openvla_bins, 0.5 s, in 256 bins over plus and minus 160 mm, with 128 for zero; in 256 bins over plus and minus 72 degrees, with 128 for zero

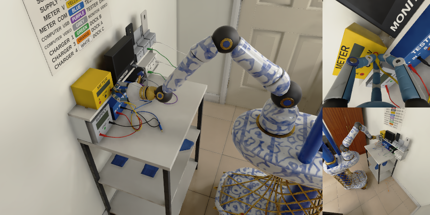R -213 -75 1198, -89 -8 45, 24 76 60, 3, tips 0 -8 145, 8 7 146, -7 5 145. Base. Camera 1749, -4 -74 -67

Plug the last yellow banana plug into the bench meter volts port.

135 129 125 128 128 128 15 128 106 142 156 146 152 102 144 151 128 128 128
